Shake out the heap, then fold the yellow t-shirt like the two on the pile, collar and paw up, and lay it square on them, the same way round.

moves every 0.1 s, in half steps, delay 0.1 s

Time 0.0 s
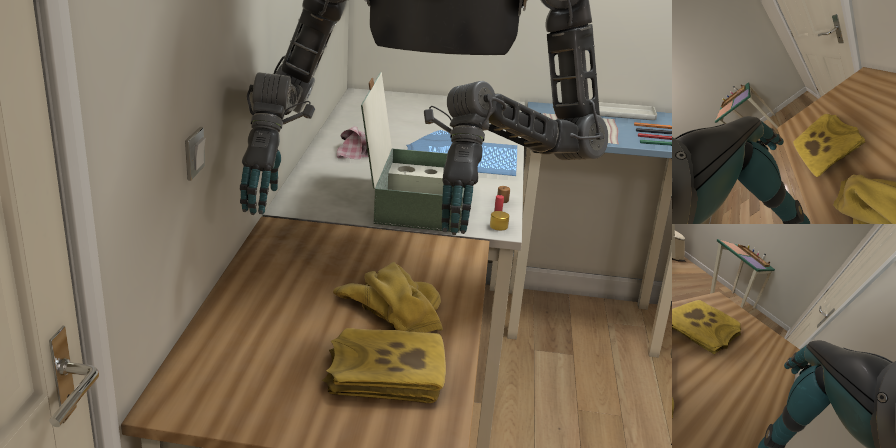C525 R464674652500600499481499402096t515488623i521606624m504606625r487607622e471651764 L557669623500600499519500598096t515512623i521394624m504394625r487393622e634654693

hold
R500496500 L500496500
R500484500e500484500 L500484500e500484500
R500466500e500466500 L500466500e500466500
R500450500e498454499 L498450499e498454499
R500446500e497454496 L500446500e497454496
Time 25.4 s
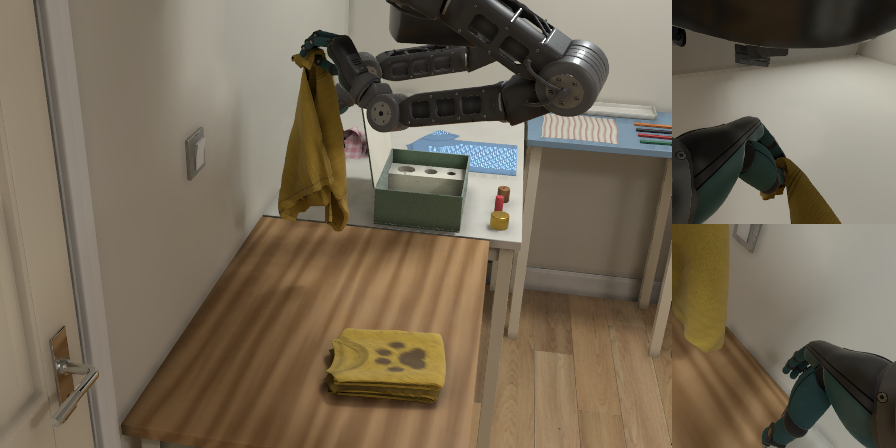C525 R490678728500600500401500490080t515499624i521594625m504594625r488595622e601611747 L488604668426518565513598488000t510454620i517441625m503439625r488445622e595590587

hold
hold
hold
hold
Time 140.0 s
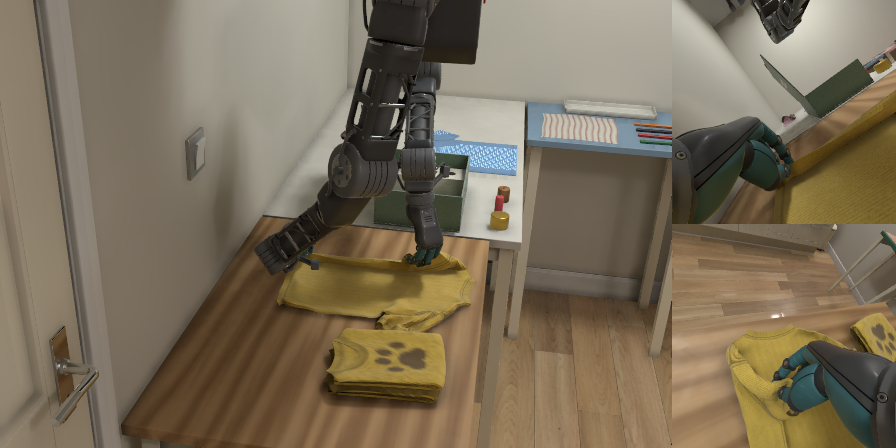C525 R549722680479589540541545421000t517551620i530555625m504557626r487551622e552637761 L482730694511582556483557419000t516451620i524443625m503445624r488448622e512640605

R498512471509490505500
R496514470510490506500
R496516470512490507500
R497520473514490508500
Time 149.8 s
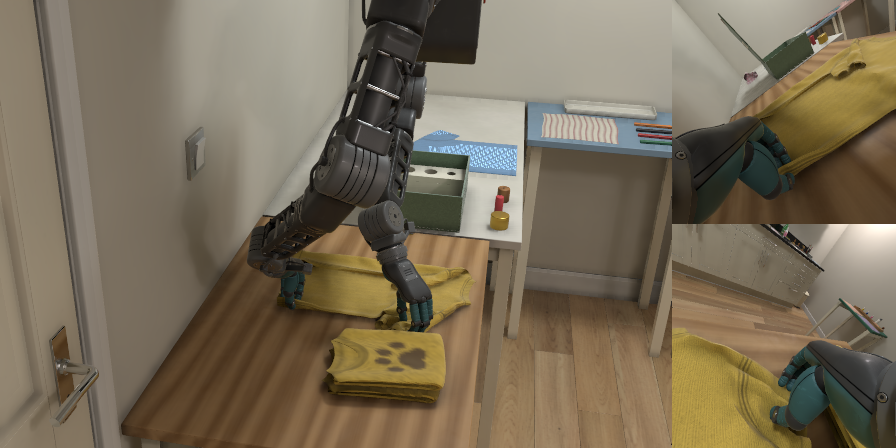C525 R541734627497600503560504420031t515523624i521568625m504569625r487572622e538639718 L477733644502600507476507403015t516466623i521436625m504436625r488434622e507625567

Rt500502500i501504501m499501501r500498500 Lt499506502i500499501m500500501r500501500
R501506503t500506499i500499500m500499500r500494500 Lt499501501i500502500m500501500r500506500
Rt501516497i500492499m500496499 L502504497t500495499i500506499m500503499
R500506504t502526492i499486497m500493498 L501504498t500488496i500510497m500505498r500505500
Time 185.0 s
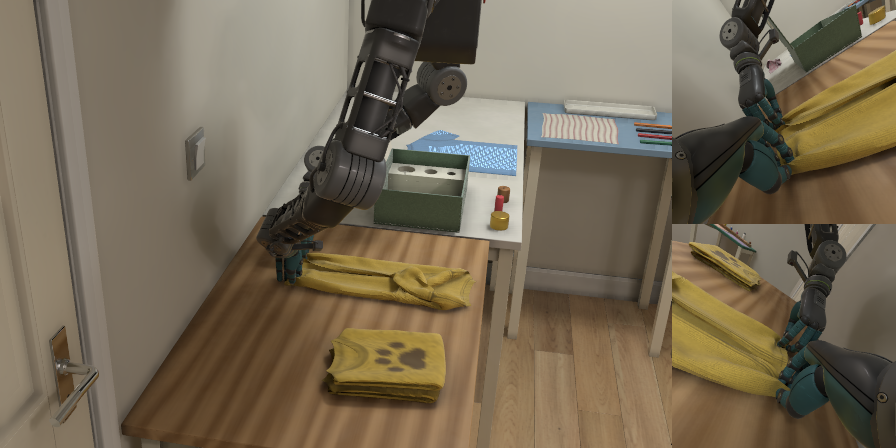C525 R482733701496600492460491409000t518546620i523560625m505558624r487555622e563639747 L475733667500600509498509400000t516454620i527445624m504444623r488446622e506631578

Lm501509496
Lt504474485i493520491m501509496r500501500
R505506498t501525486m500489496 Lm501510496
Lr500501500
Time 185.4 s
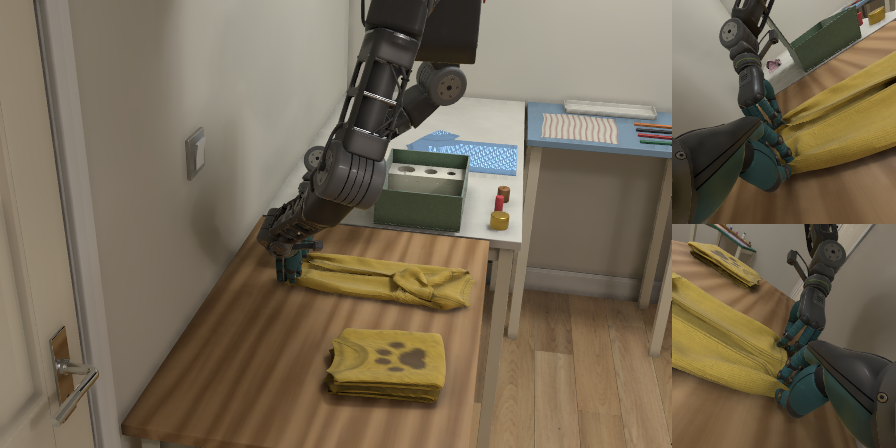C525 R481733701496600492460491409000t519546620i526559625m503557625r487554622e563639747 L475733667501600509498509400000t516453621i526445625m504444624r488448622e506631578

Rr500499500 Lt504473485
Rt501526486 Lt504473484r500501500
Ri494478491 Li493521490m501510495
Rm501489495 Lr500501500
Rt501526485i493478490r500499500 L501506498
Rt501526485m501490495r500498500 Lt505473484
Ri491480491
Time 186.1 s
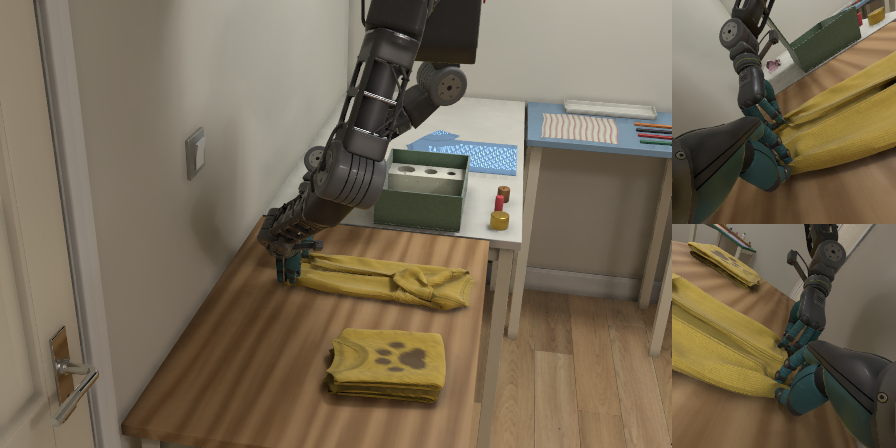C525 R481733700496600492460491409000t520547620i529557625m504555624r487553622e563639747 L475732667501600509498509400000t515453621i524444625m504444624r488449622e506631578

Ri490482492
Ri492481491
Rt504524486i498477490 Li496522490
hold
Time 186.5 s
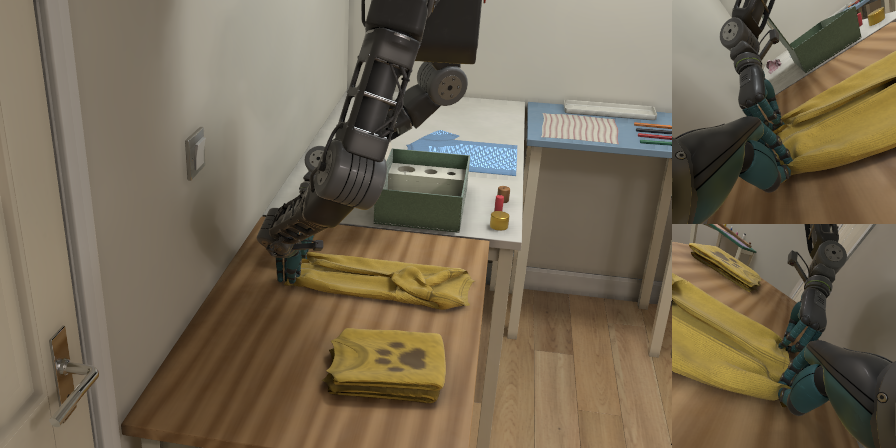C525 R482733700496600492460491409000t515549620i520559626m503556624r487551622e563639747 L475732667501600509498509400000t515453621i524444625m504444624r488449622e506631578

Rt504524486
Rm501489495 Li497523489m501511495
hold
Rt503525485r500499500
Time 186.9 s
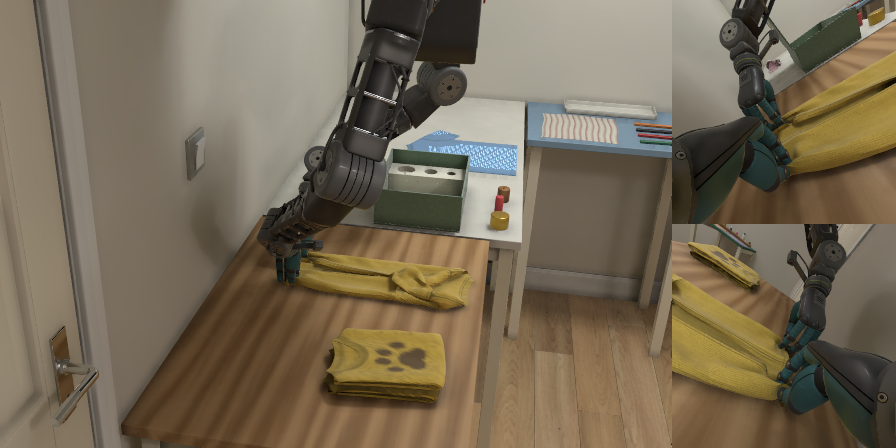C525 R481732700496600492460491409000t517549620i525557626m503556624r487551622e563639747 L475732667501600509498509400000t514453621i523444625m503444625r488449622e506631578

Rm502489495 Lt506472484
R506504501 L504504497499500502500
R506494501501498503500 L505492496500500504500
R511478501503498506500 L509478496500502509500
R513458498503500511500 L512458495502500513500r500501500
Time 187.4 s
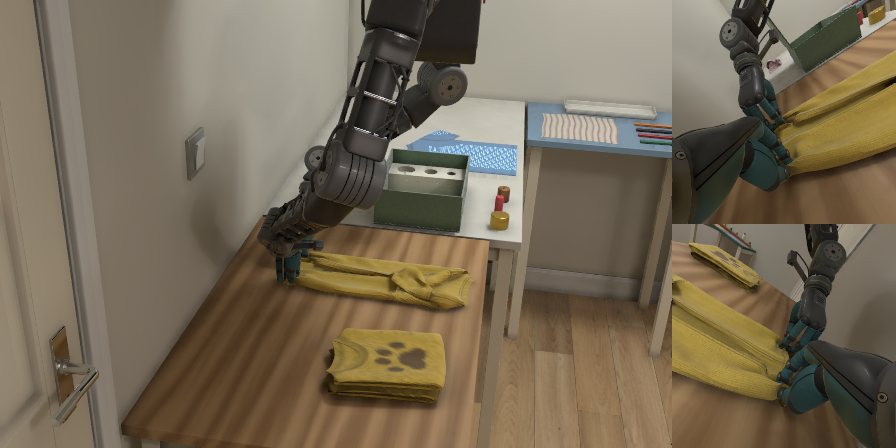C525 R482732701495600492461491409000t517550620i525557626m504556625r487551622e563639747 L475732667499600509497509400000t514453621i523444626m503444625r488449622e506631577

R517444498504500514500 L516444495503500515500
R523440496504500514500 L522438494503500515500
R528442495504500514500 L528440495503500515500
R532444495503502515500e564474504 L533442493503500515500
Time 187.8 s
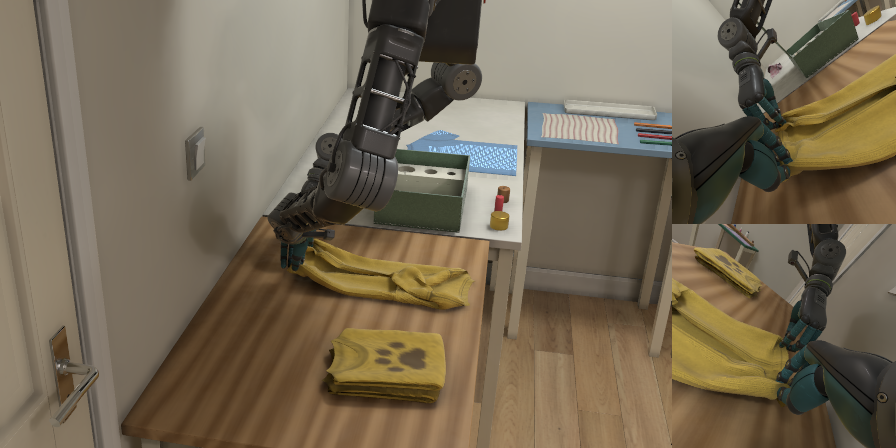C525 R486720700486599495462490408000t517550620i525557626m504556625r487551622e576634751 L479720666488599511496510401000t514453621i523444626m503444625r488450622e514627567

R537446495503502515500e565470502 L537446491503500515500
R542450494504500514500e564466501 L540450490503500515500
R541454493504500514500 L542452491504500514500
R546456491504500514500 L547456489502500513500
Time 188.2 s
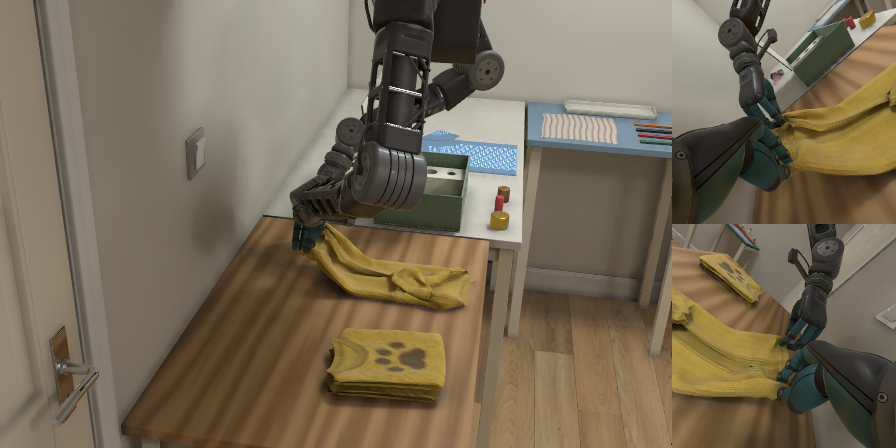C525 R493709698476597497463488408000t517550620i525558626m504556625r487551622e589628751 L486709664478597513495512401000t514453621i523444626m503444625r488450622e525623560

R551460490504500514500i494477489 L552458488502500513500
R556464490504500514500 L557464488502500513500
R558468491502500513500e557452504 L558468486504500514500
R559474489502500513500 L558474486503500515500
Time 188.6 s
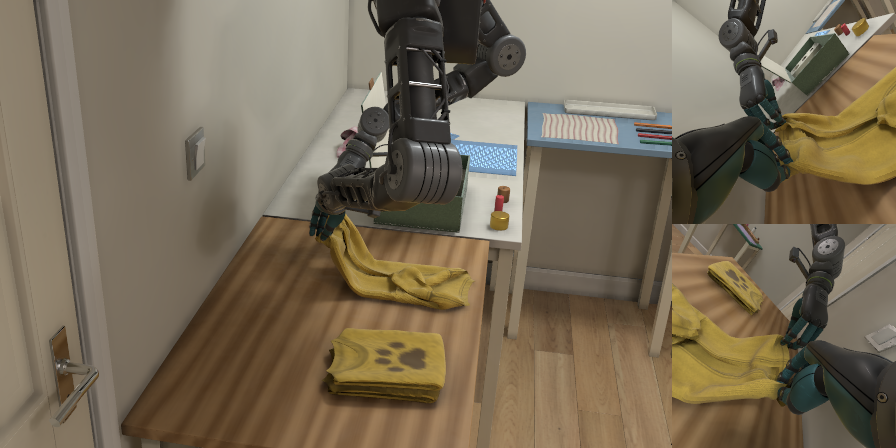C525 R503701696467594499464486408000t516550620i523558626m504556625r487551622e600619752 L496701662470594515493513401000t514453621i523444626m503444625r488450622e539618556

R561480488502500513500m501488494 L560480487501500514500
R564486487504500514500 L561484488502500513500
R564488487504500514500 L564488487502500513500
R565490486502500513500 L566490484502498513500
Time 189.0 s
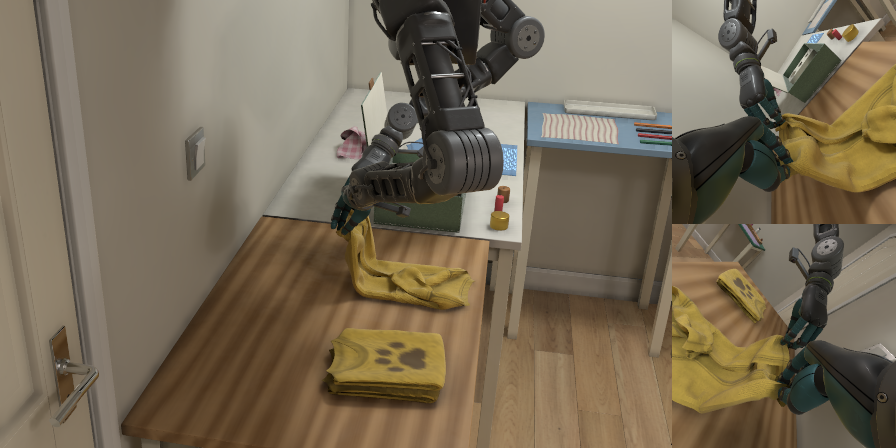C525 R515697694458591500466485407000t515550620i523558626m503556625r487551622e609609755 L508697659461591517492515401000t514453621i523443626m503444625r488450622e554612554

R565494486502500513500 L568494485502498513500
R567498487504500514500 L565498486502500513500
R565502486502500513500 L563502485502500513500
R565508486502500513500 L562508487502500513500
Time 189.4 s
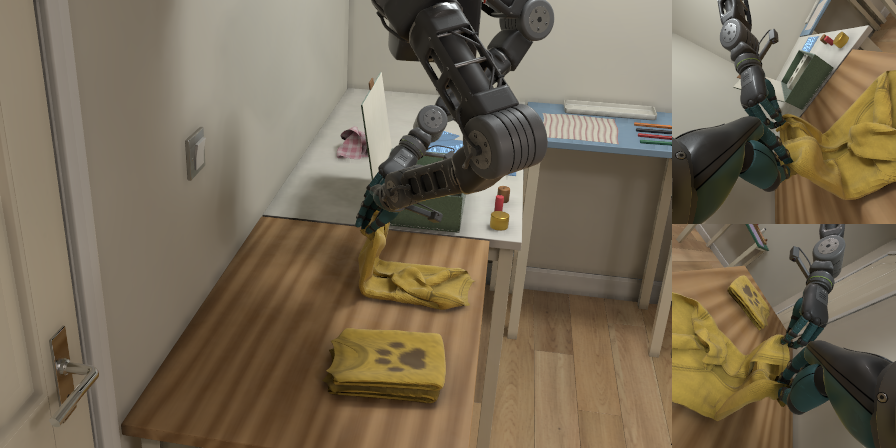C525 R528696691450587502467483407000t515550620i523558626m503556625r487550622e613601759 L521696656453587518491515402000t514453621i523443626m503444625r488450622e569604556

R564516487502500513500 L564514487502500513500
R565522486503500511500 L564522487502500513500
R561526486503500511500 L562526487500500512500
R558528486501500510500e489512508 L558530486500498512500
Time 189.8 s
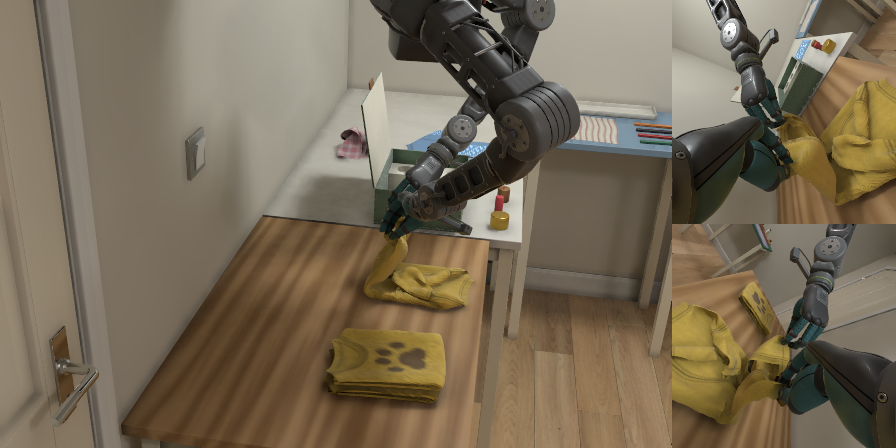C525 R541699688443582503469482407000t515550620i523558626m503556625r487551622e613600761 L534699654446582520489516402000t514453621i523443626m503444625r488450622e580598562

R555530487501500510500 L555532487501498510500
R552534488503500511500 L552536488503500511500
R552538485501500510500 L551538490501500510500e515508527
R549544486501498510500 L550544489501500510500e511516529
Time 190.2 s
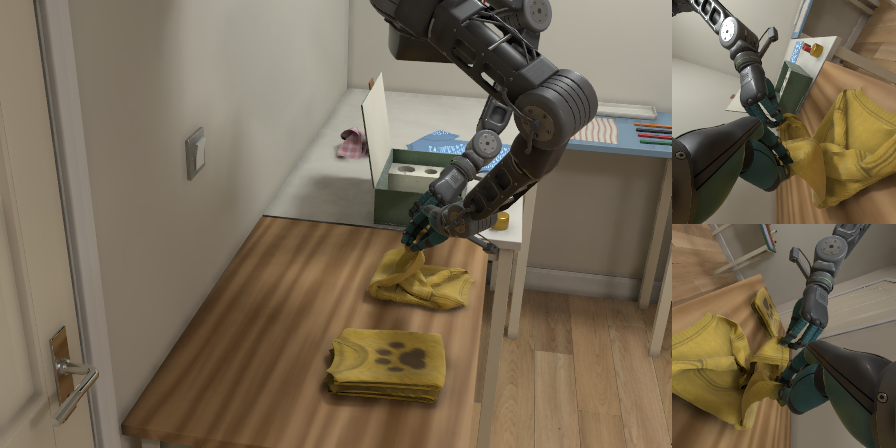C525 R552705686437578505470481407000t515550620i523558626m503556625r487550622e610604760 L545705651440577521488517402000t514453621i523443626m503444625r488450622e586598569

R544546490502498508500 L544546490502500508500e508522532
R536540493502500508500 L536540493501500507500
R524530493 L523530495500500504500
R512516495 L511516497
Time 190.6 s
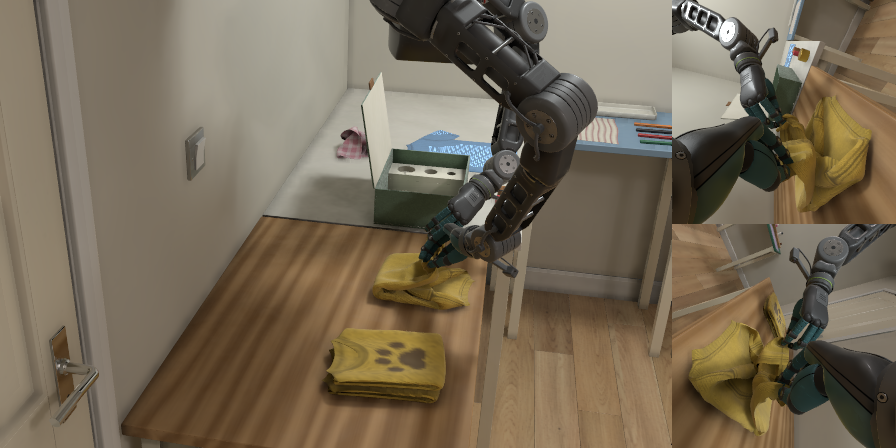C525 R560714684432574505471480406000t515550620i523558626m503556625r487550622e608609756 L553713649435573521488517402000t514453621i523443626m503444625r488450622e587601575

R503506499 L503506499
L500500500500500500500
hold
hold
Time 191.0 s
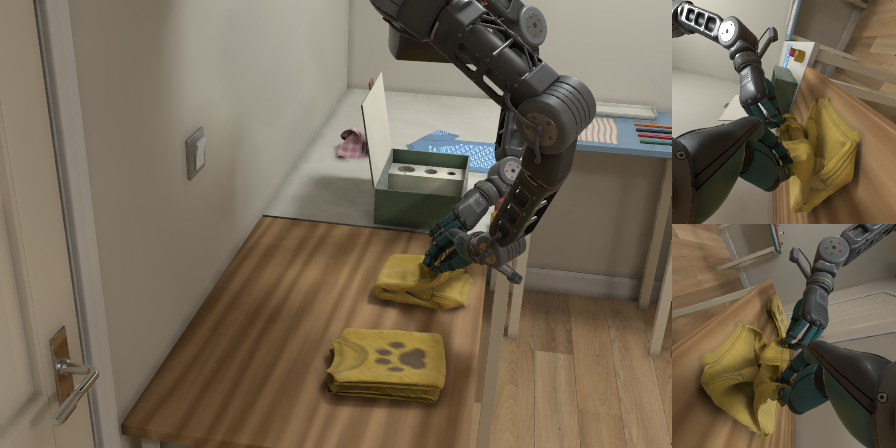C525 R561715684433574505471480406000t515550620i523558626m503556625r487550622e608610756 L554715649435573521487517402000t514453621i523443626m503444625r488450622e587602575

R509504500502498505500 L506504497501502503500
R519508499502498508500 L517508494501502507500
R528516495505496512500 L528516490500504512500
R533522493506496515500 L534522492500504516500
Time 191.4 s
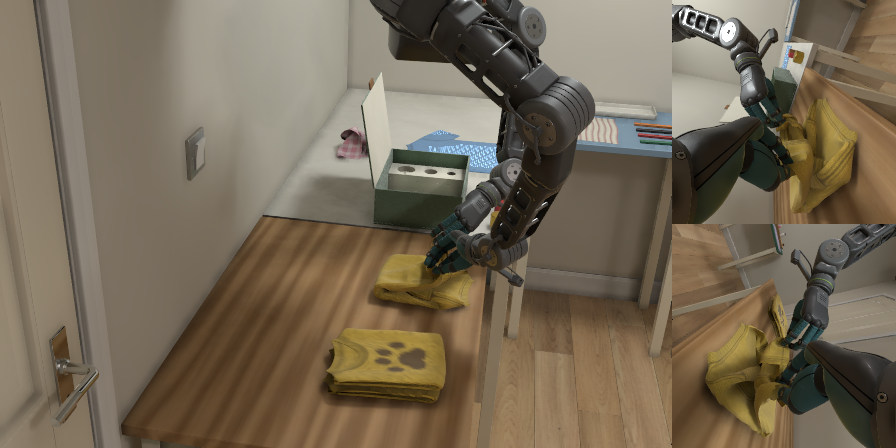C525 R563716684430571506473480406000t515550620i523558626m503556625r487550622e607611754 L556716648433571522486517402000t514453621i523443626m503444625r488450622e587603577

R534528492506498517500 L533530491502502517500
R531530494505500516500 L531532494503500515500
R526526494502500513500 L523528495502500513500
R516520495501500510500 L516522495501500510500
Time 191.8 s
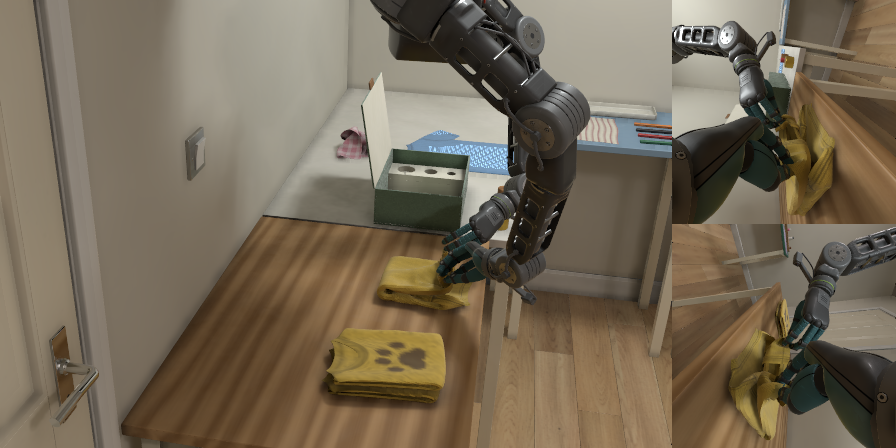C525 R569721683422562507476481405000t515550620i523558626m503556625r487550622e604617746 L562721647426563524483517403000t514453621i523443626m503444625r488450622e587609584

R508512498 L508512498
hold
hold
hold
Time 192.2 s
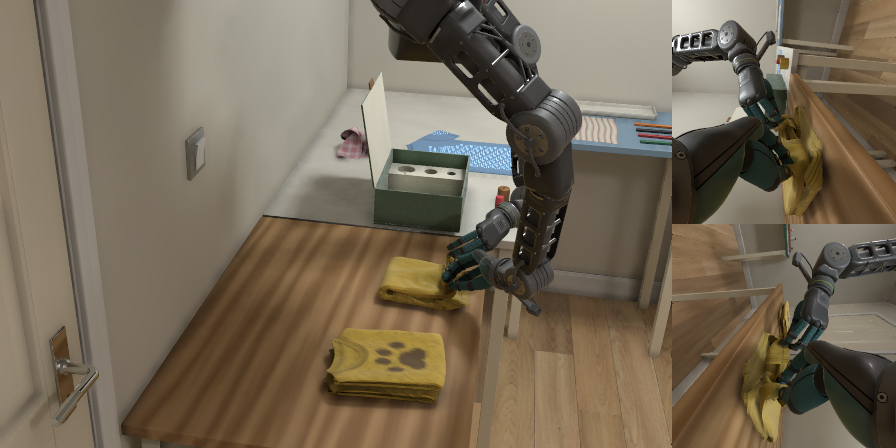C525 R571723682420560507477481405000t515550620i523558626m503556625r487550622e603618744 L564723647424560524482517403000t514453621i523443626m503444625r488450622e586611586

hold
Rt504524486m502488494 Li496523489
Rt503514492i497483492m502493496r500504500 Lt504483491i497516493m501507497r500496500
Rt501494501i498496497m502502498r500508500 Lt502503500i498502498m501498499r500489500
Rt500480504i499506499m501508499r500514500 Lt501517503i498493499m501492500r500485500
Rt500476505i500506500m501509500r501509499 Lt501520503i498491499m500491500
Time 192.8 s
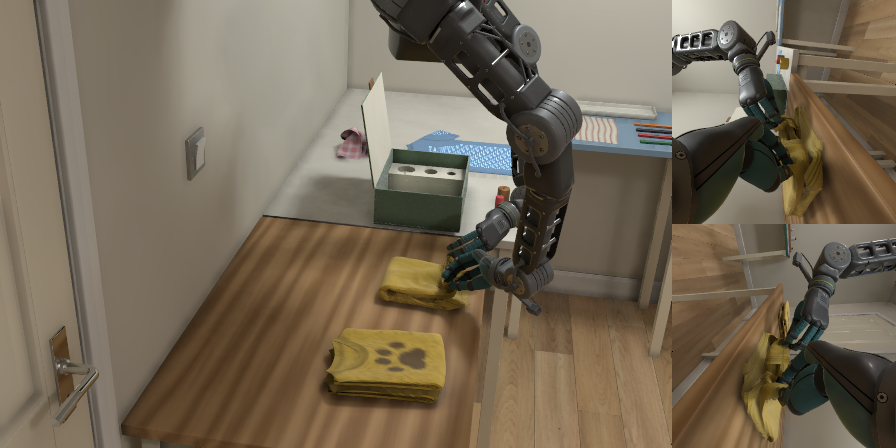C525 R571723682420560507477481405000t515549620i521560626m504558625r487556622e603618744 L564723647424560524482517403000t514454621i522442625m504442625r488444622e586610585

Rt500478504i500507500m500508501r500508500 Lt501520503i498490500m500492501r500493500
Rt500491502i500503501m500503501 Lt500508501i500496500m500497500
Rt500499500 Lt500501500i500499500
Rm500499500r500501500 Lt500498500i501501501
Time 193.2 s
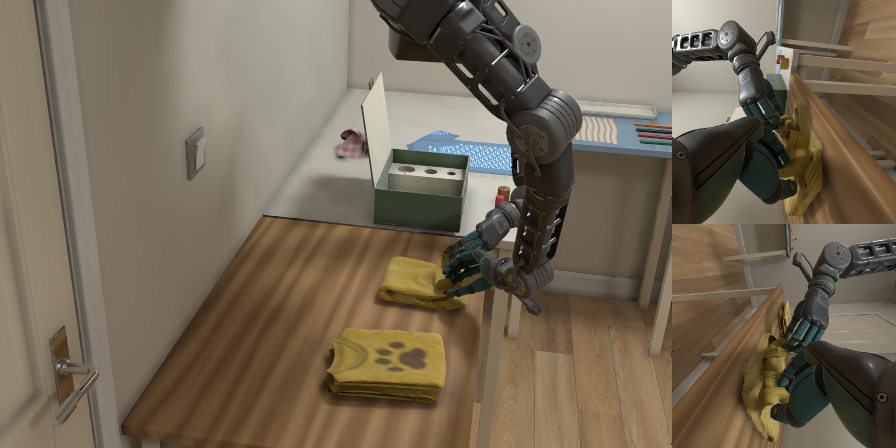C525 R571723682420560507477481405025t515526625i521566626m504566625r487566622e603618744 L564723646424560524482517403024t515474624i521434625m504434625r488434622e586610585

hold
Rt500501500
Rt500501500
hold
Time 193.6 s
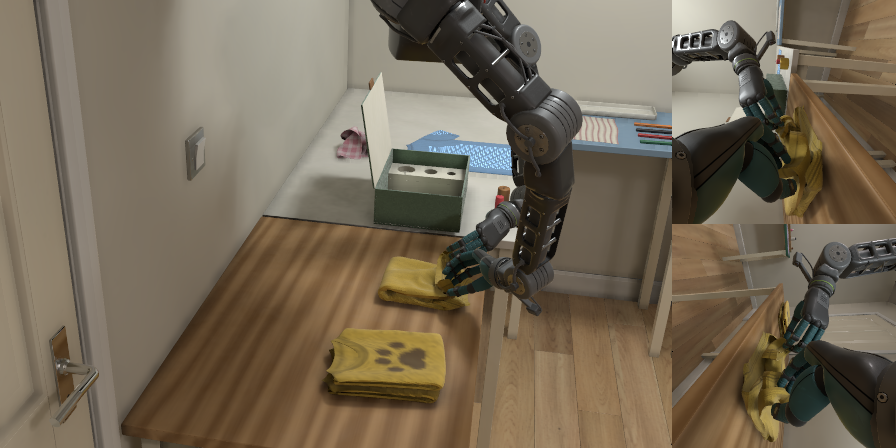C525 R571723682420560507477481405023t515528624i521565626m504566625r487566622e603618744 L564723647424560524482517403023t515472624i521434626m504434625r488434622e586610585

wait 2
R515498497t500499500i500501499m500501500r500501500 L515498497t500501500i500499499m500499500r500498500
R532494495t500496500i500504499m500504500r500504500 L530494491t500504500i500496499m500496500r500496500
R548482492i500504500 L545482488i500496500r500496500
R548468492t500494500i500506500m500505500r500506500 L548470488t500505500i500494500m500495500r500495500
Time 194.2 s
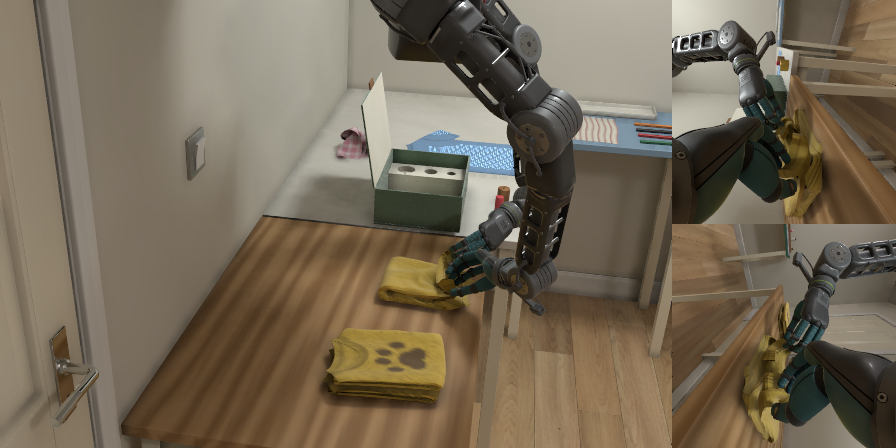C525 R575722682420560507477481405026t515526624i521567625m504568625r487568622e604617742 L568722645424560524482517403027t515474624i521432625m504432625r487432622e587609586

R538458494499502497500t500496500r500504500 L539458492501498498500
R525456496496506495500t500497500i500503500m500503500r500503500 L525456496501494494500t500503500m500497500r500497500
R510464499490514490500m500502500 L510464499505486487500
R500476500486520483500t500498500i500501500m500502500r500501500 L500476500507480479500t500502500i500499500m500498500r500498500
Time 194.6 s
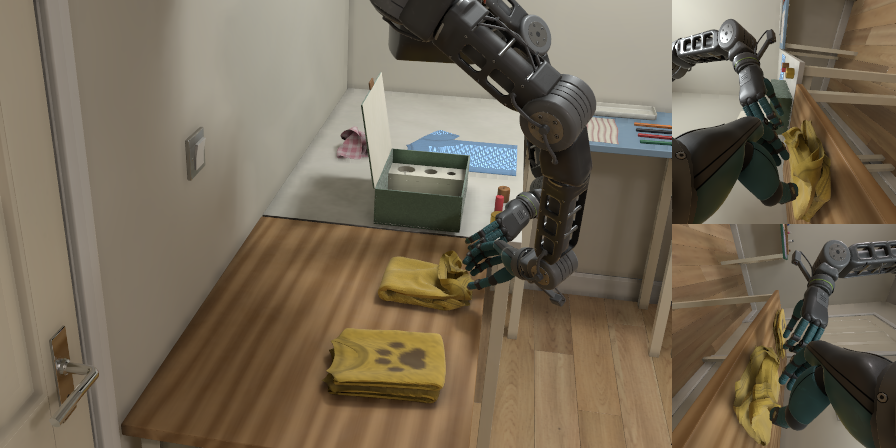C525 R582714681422562508474480406035t515522624i521572625m504572625r487573622e610611745 L575714644425562523485518403035t515478624i521428625m504428625r487427622e592601583

R496484500484522480500i500501500r500501500 L497482501509476475500
R496486500484522480500t500498500i500502500m500502500r500502500 L496484503507476474500t500502500i500498500m500498500r500498500e503480481
R498486499482522479500m500501500 L496486503507476474500r500499500e491488470
R497486498482524479500t500498500i500502500m500502500r500502500e510484508 L496488503507476474500t500502500r500499500e487494465
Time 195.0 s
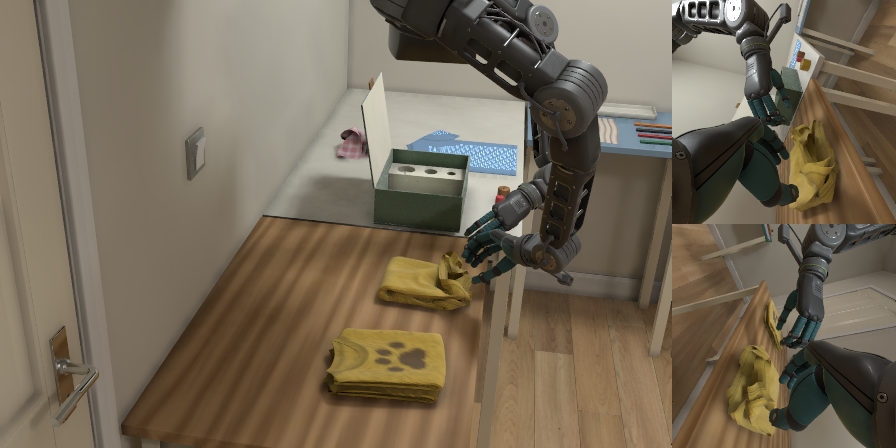C525 R582712681432572511459475412038t515520624i521573625m504574625r487574622e612607746 L575712644433572516502524403038t515480624i521427625m504426625r487426622e594597582

R494488499483524481500t500499500m500501500 L496488503509476475500r500499500e487494470
R493490501483522481500t500498500m500502500e505490512 L495490504509476475500t500502500i500499500m500499500r500498500e488496473
R492490498484522480500i500501500m500501500r500501500e502492517 L494490503509478475500e489494475
R492490498482522479500i500501500m500501500r500501500e498496520 L494490503507478474500i500498500m500498500e489494478
